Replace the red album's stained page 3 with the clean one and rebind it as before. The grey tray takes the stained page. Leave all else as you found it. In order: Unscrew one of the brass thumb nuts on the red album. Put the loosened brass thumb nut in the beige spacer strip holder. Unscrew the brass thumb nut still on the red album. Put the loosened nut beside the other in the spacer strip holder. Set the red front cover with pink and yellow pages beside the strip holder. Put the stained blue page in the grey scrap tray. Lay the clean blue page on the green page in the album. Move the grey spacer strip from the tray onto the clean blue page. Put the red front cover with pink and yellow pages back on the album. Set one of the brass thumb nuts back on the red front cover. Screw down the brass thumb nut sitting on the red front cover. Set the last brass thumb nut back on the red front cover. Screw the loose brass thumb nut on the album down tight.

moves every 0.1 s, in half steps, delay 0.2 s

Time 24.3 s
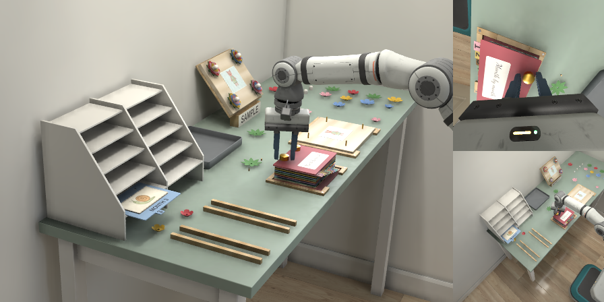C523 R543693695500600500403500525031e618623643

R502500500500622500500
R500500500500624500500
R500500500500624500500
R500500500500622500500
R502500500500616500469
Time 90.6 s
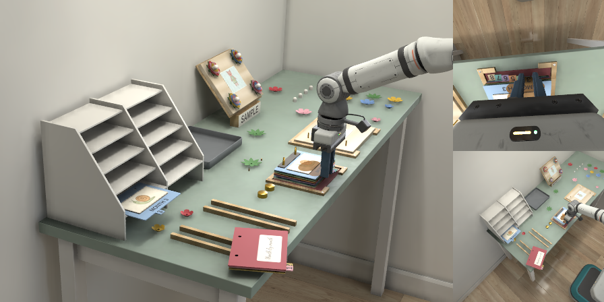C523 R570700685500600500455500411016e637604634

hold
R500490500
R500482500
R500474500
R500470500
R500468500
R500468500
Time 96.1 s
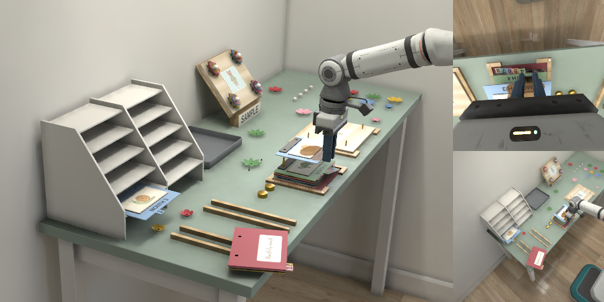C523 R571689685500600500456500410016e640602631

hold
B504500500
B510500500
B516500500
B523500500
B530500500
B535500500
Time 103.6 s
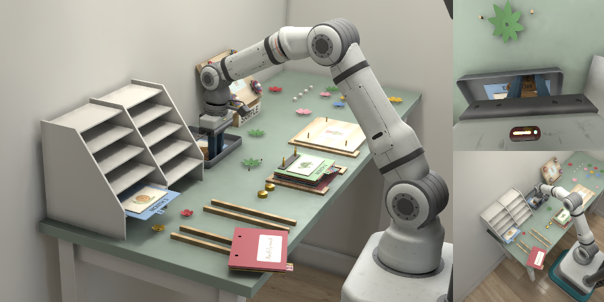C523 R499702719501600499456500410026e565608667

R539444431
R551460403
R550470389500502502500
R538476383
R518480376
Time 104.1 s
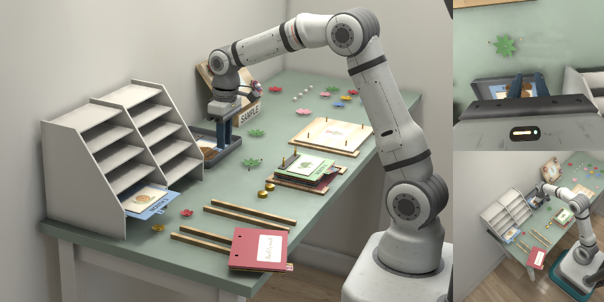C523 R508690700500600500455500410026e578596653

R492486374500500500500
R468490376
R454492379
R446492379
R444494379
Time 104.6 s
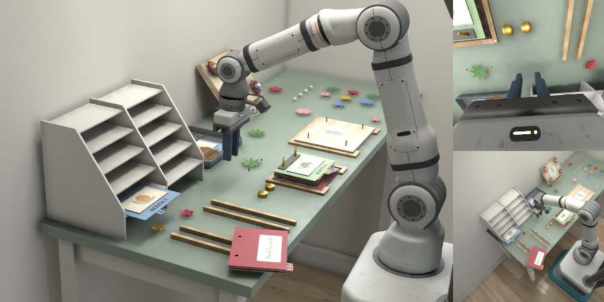C523 R506686671499600501455500411026e585591639

R442494381
R442494381
R444494381
R444494381
R444494383
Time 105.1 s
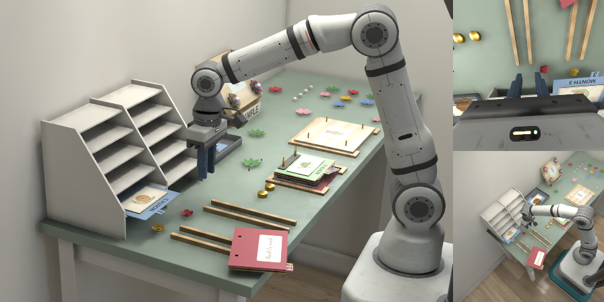C523 R490684638500600501455501411026e576594632

R448496393
R457496409
R469498430
R479498454
R490498476
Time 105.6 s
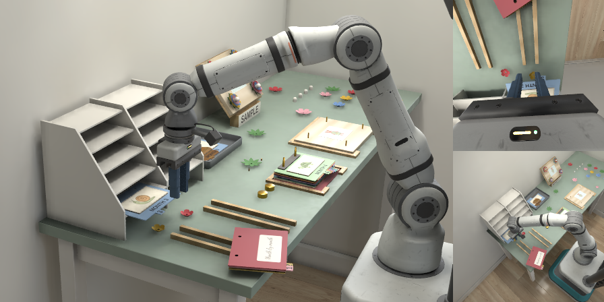C523 R478683614500600501455500411026e566599623

R496498492
hold
hold
hold
R496506502
R490514506
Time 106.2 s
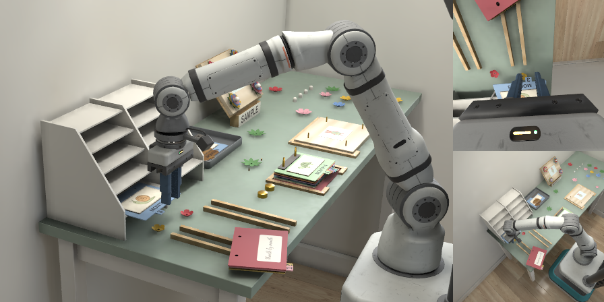C523 R476682609500600500455500411026e564600622

R482526512
R476536516500498500500
R480536512
R490532508
R498522502500500500500
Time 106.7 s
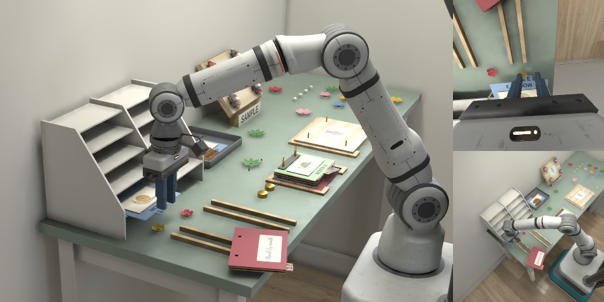C523 R472689612500600500456500410026e559603623

R498516502
R498510500
hold
hold
R502498500500500500474
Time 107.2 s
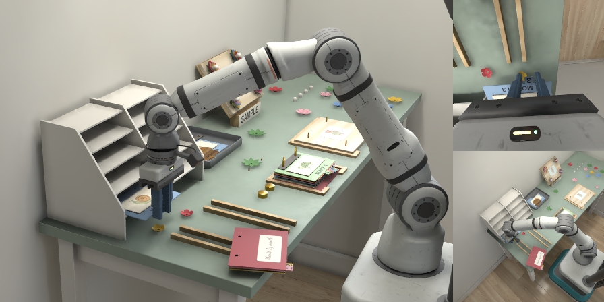C523 R471693613500600500456500410026e558604623

hold
hold
hold
hold
hold
hold
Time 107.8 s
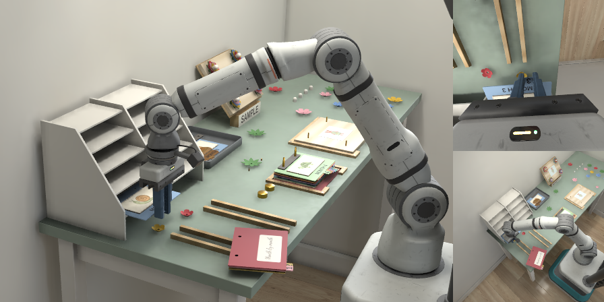C523 R472693613500600500456500410016e558604623

hold
R506494496
R518490492
R538490481
R556496473
R566498467
R570498467
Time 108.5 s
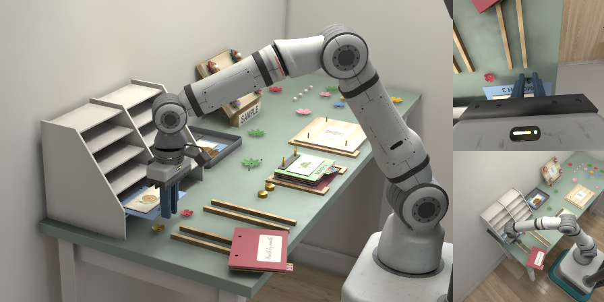C523 R480692608500600500456500410016e564600622

R570496467
R568496467
R564496469
R564496473
R568494483
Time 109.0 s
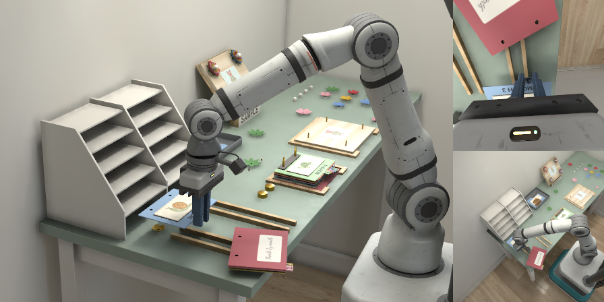C523 R498691599500600500456500410016e577594620

R572494499
R571496537
R567496573
R563498591
R563498593
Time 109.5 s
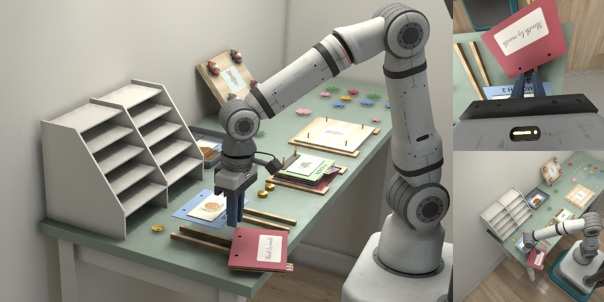C523 R516691608499600499456499410016e594589624

R563498595
R561498595
R561498595
R561498595
R563498597
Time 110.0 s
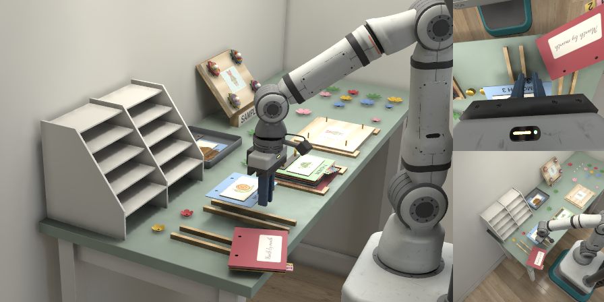C523 R532691629500600499456499410016e612587629

R561498597
R561498597
R563498597
R563498595502502498500
R563498597
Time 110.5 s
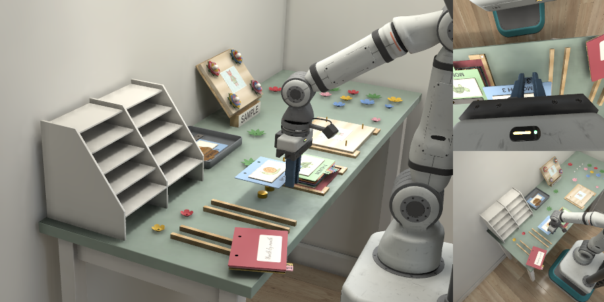C523 R550691656499600499456499410016e624587625

R563498597
R563498595
R557498589
R549498579
R537498557
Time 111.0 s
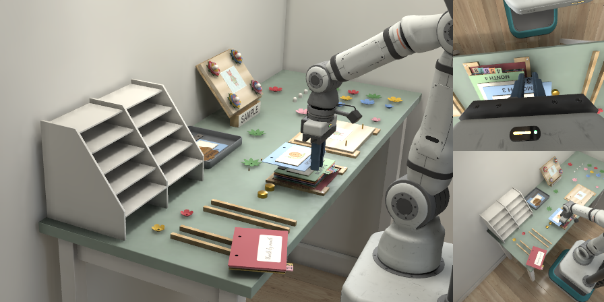C523 R566690679500600499455499411016e622587620

R523498536
R510500518502500500500
hold
hold
hold
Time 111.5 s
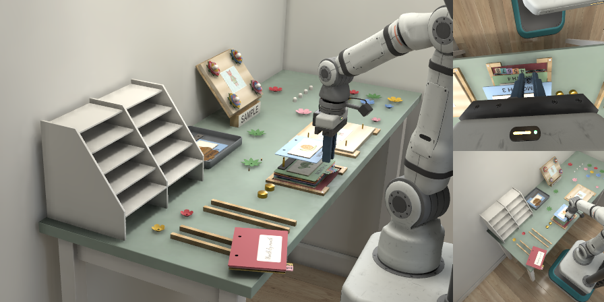C523 R571690685500600500455500411016e619587621

hold
hold
R498498502
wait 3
R500506498
R500510498
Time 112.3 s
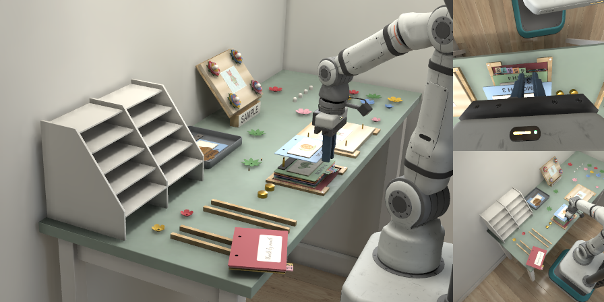C523 R570690685500600500455500411016e619587621

R500514496
R502516498
R500516498
R500516500
R500516500
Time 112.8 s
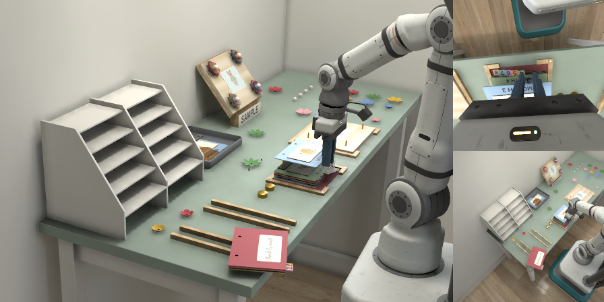C523 R570694685500600500455500411016e618587623

R500516500
R500514500
R500512500
R500508500
hold
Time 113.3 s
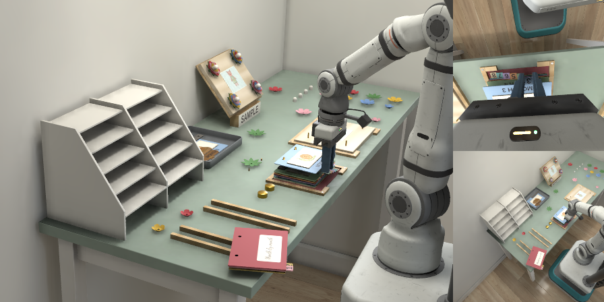C523 R570698685499600500455500411016e617587624

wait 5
R498500500
hold
R498502500
R500502498
hold
R502502500
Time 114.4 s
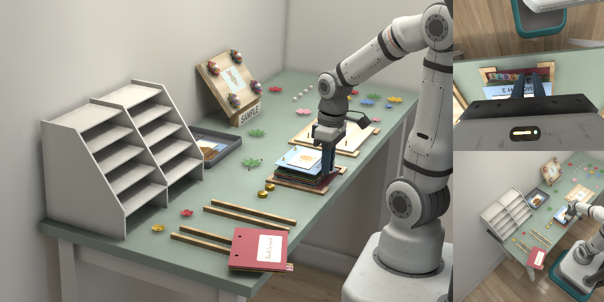C523 R570698685500600500455500411016e617587625

R504502502
R502502504
hold
R498500502
R496500502
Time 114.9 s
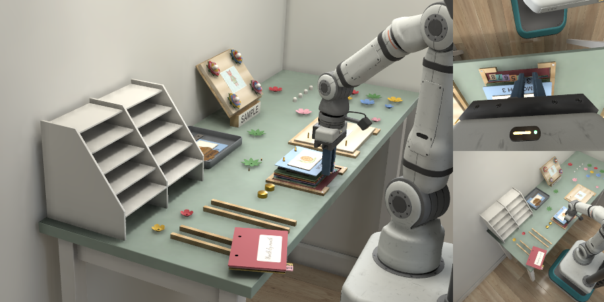C523 R571699685500600500455500411016e616587625

R496502500
hold
hold
R500500500
hold
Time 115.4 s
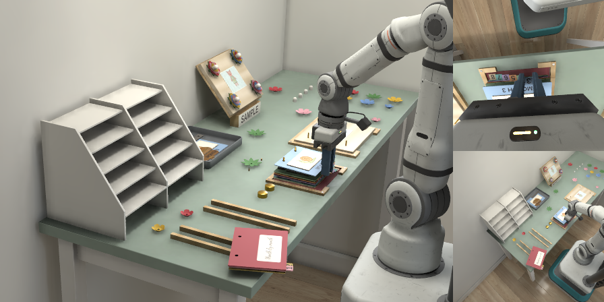C523 R570699685500600500455500411016e616587626

hold
hold
R500506500
R500510500500500500510
R500508500500500500509
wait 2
R500498500
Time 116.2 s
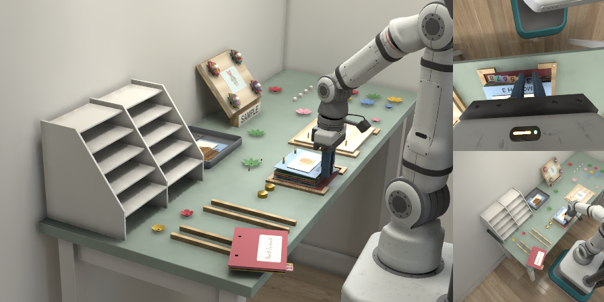C523 R571701685500600500455500411024e615587626

R500488500
R498472500
R494448504500504500500
R482434512500510500503
R451452539500524500500
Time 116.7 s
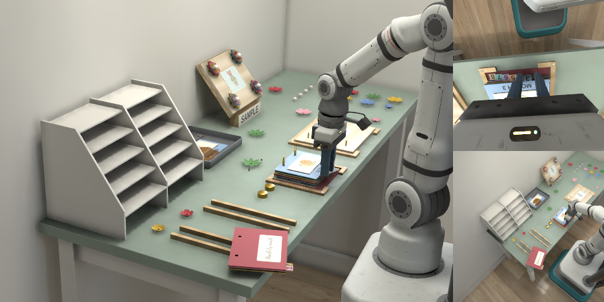C523 R570695685500600500454500411025e618587623

R417484563500540500500
R397506580498550500500
R395512580500554500500
R395516582500554500500
R395518582500554502500
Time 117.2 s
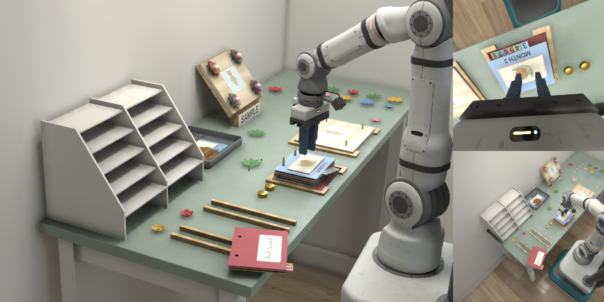C523 R553689699500600500429500429028e604588640

R395518582500554502500
R395516582502554502500
R393516582502554500500
R395516582500554500500
R395516582500554502500
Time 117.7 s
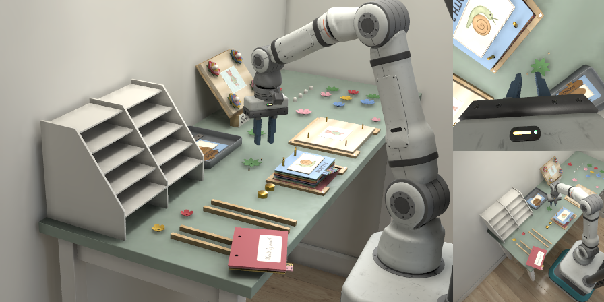C523 R523693723501600500403500476028e581598662

R395516582502552502503
R395516580502552502500
R399516578500552502500
R411516569500546502500
R427512557500538500500
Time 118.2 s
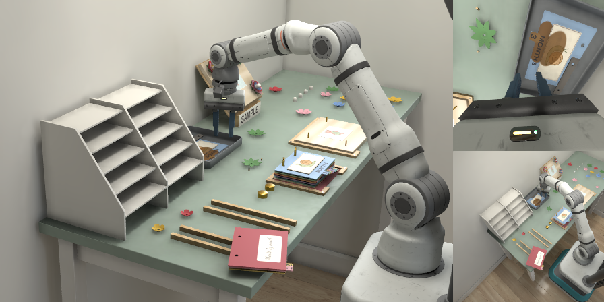C523 R498697742500600500402500519031e560620681

R451508541502526500500
R470506524502516502500
R486500510
hold
R500500502500500500500
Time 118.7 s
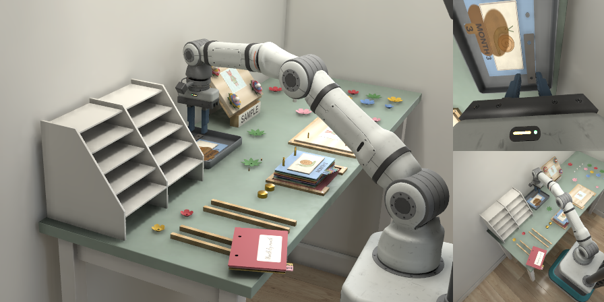C523 R484699754500600500410500544031e550638690

hold
hold
hold
hold
R502498498
hold
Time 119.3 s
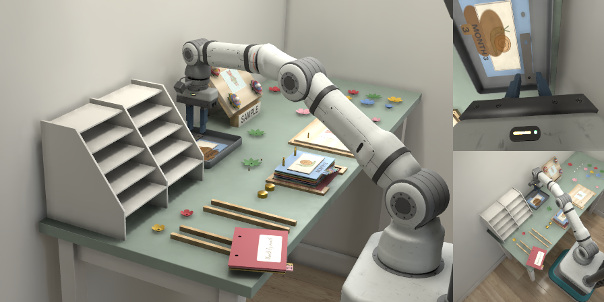C523 R483699754500600500410500544031e550638690

hold
hold
R502508508
R506514514
R506522518
R506524516500498500500
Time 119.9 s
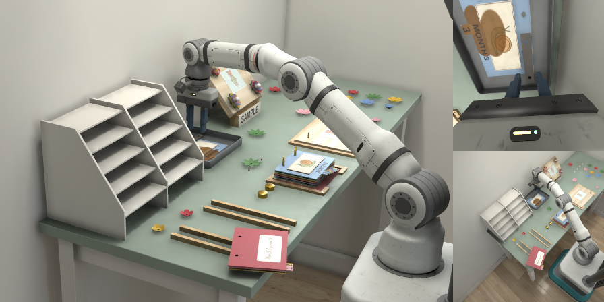C523 R484700755500600500410500544031e550639691

R504524510
R502518504
R502508500
hold
hold
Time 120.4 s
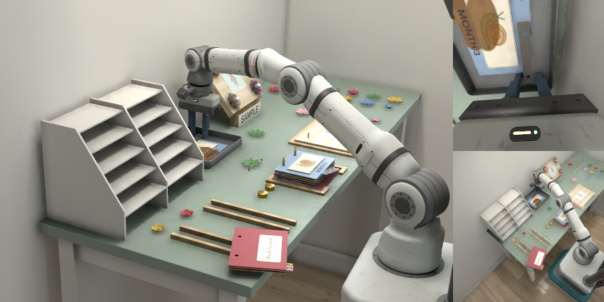C523 R485705758500600500410500543031e550641692

R500498500500500500469
hold
R500500500
hold
hold
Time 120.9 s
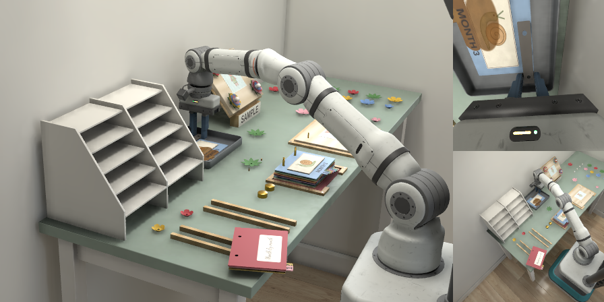C523 R485705758500600500410500543019e550641692

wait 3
R500488500
R500474500
R500450500
R502432494
R514434470500502500500
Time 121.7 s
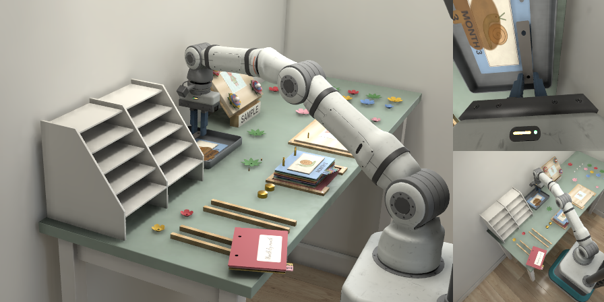C523 R485700758500600500410500543019e550641692

R523448446
R531470430
R531490430
R525500444
R515498466500502500500
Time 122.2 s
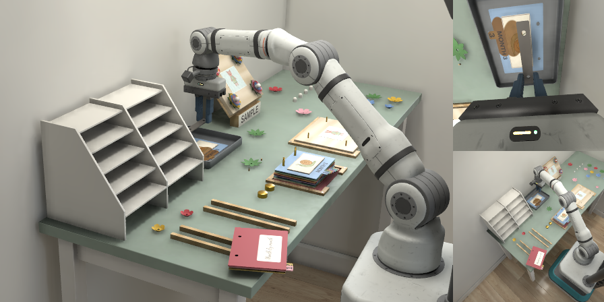C523 R491689744500600500410500544019e558622681

R508500486
hold
hold
hold
hold
hold
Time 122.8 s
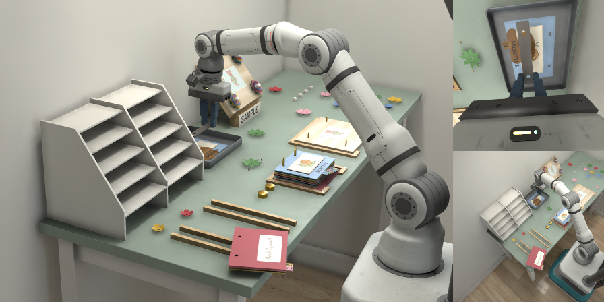C523 R493689740500600500411500545019e560617678

B495500500
B486500500
B475500500
B466500500
B457500500
B449500500
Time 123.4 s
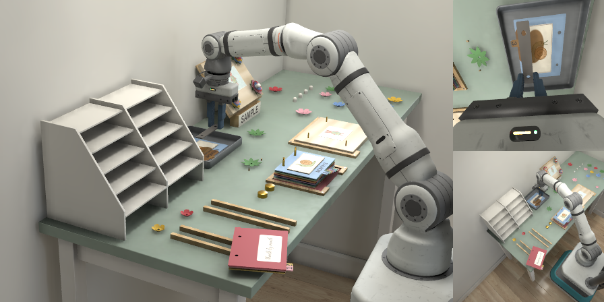C523 R503689735500600500411500545019e569617674

R502498498 B443500499
B440500499
B438500499
B437500499
B439500499
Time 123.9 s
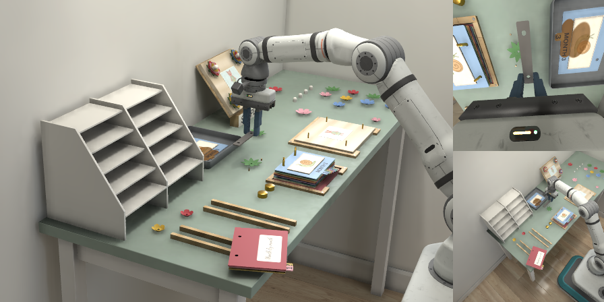C523 R532689722500600500411500545019e596617662

B443500499
B449500499
B456500499
B464500499
B474500499
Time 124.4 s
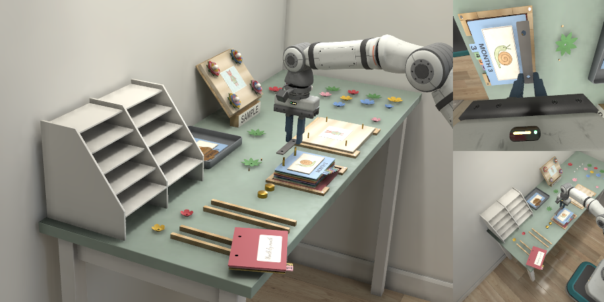C523 R555689712500600500411500545019e622617650

B485500499
hold
hold
hold
hold
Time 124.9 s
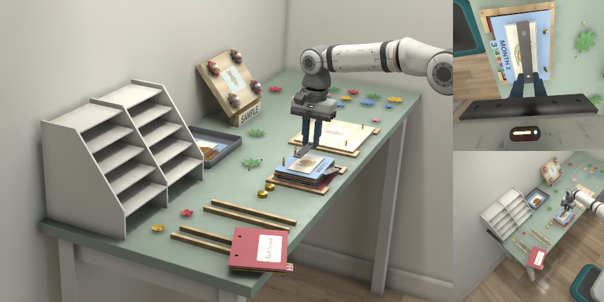C523 R561690709500600500411500545019e629617647

R492500504 B500500500
R482502508
R472506512
R466504517
R470504514
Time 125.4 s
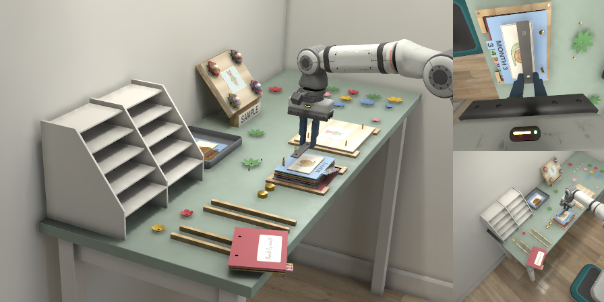C523 R557690711500600500411500545019e626621649

R478504510
R486502506
R490502504
R496504502
R500506500
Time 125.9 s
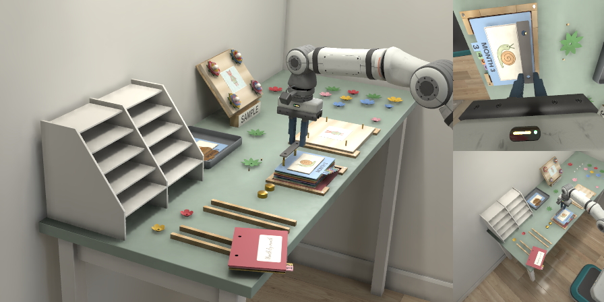C523 R553691713500600500411500545019e622627652

R502510500
R500512500
R500512500
R500514500
R502512500
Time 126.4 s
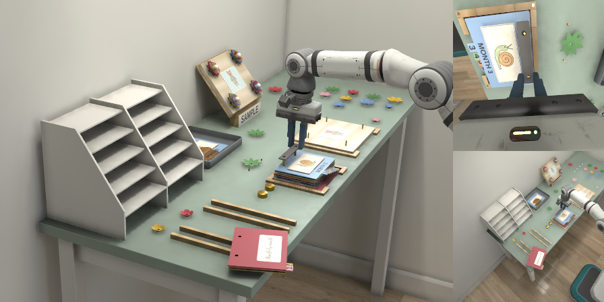C523 R552694713500600500411500545019e621628652

R502510500
R500508500
R500504500
hold
hold
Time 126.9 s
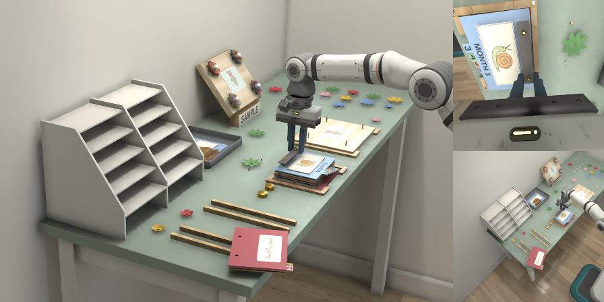C523 R552696713500600500411500545019e621628652

R500502500
R500506500
R500510500
R500510500500500500510
R502506500500500500508
hold
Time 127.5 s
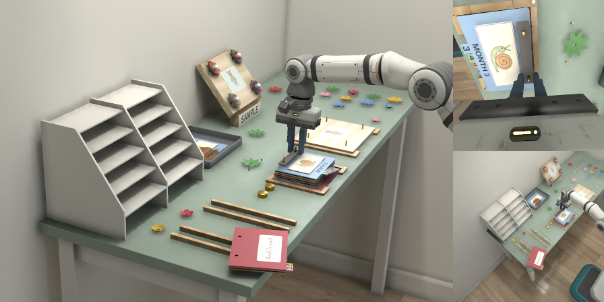C523 R552697714500600500411500545019e621628653

hold
R500498500
R500488500
R500474498
R500450490502492502500
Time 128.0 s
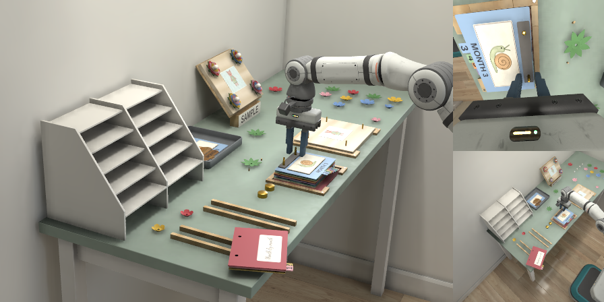C523 R553698714500600500411500545027e621628653

R500438478504482504497
R499452454508466508500
R497478436510452510500
R495492424514444512500
R497496424516442512500
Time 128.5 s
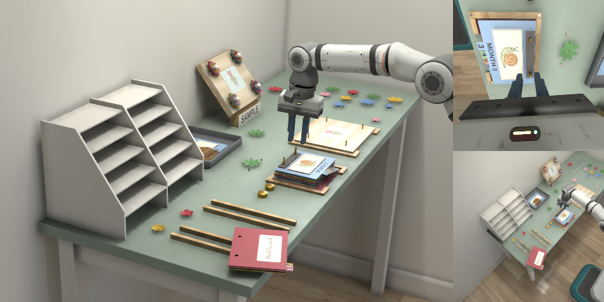C523 R552687707495600504404495528024e626617644

R497496422520444514500
R497496422520446514500
R495496422522446514500
R495496422524446516500
R495496422524446516500
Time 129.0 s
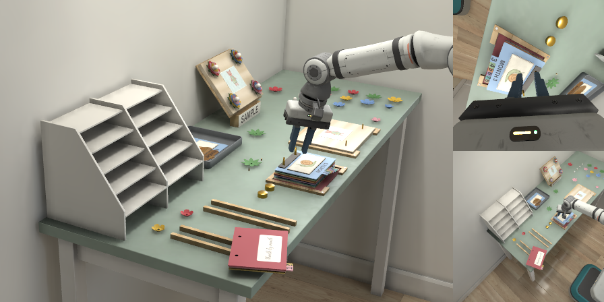C523 R551686686479597515405483475024e638602627

R495496422526448516500
R495500422528448514500
R495500420528450516500
R495498420530450516500
R495498420532450516500
